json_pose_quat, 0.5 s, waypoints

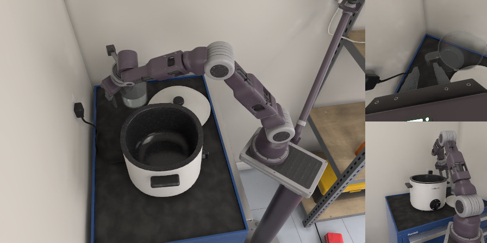R 629 187 148, 49 -10 -87, -15 -99 4, 41. Camera 5 650 932, 36 -50 -79, -81 -59 0
{"arm": {"position": [0.629, 0.187, 0.148], "rotation": [0.036, 0.964, -0.066, 0.256], "gripper": 0.041}}

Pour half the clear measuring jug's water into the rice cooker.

{"arm": {"position": [0.662, 0.175, 0.082], "rotation": [0.034, 0.965, -0.055, 0.256], "gripper": 0.035}}
